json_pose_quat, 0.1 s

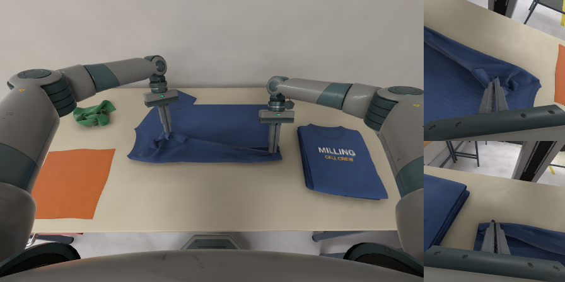R 526 -258 856, -62 -1 -78, -1 100 0, 4. L 613 194 885, -46 -8 -89, -49 85 18, 5. Base. Head 0 55. Camera 130 0 1491, 57 0 -82, 0 -100 0
{"right": {"position": [0.526, -0.258, 0.856], "rotation": [0.330, 0.003, -0.944, 0.002], "gripper": 0.004}, "left": {"position": [0.613, 0.194, 0.885], "rotation": [0.236, 0.271, -0.933, -0.027], "gripper": 0.005}, "base": [0.000, 0.000, 0.000], "head": [0.001, 0.959]}

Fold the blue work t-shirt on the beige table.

{"right": {"position": [0.507, -0.260, 0.871], "rotation": [0.281, 0.003, -0.960, 0.002], "gripper": 0.000}, "left": {"position": [0.571, 0.188, 0.921], "rotation": [0.234, 0.271, -0.934, -0.026], "gripper": 0.007}}
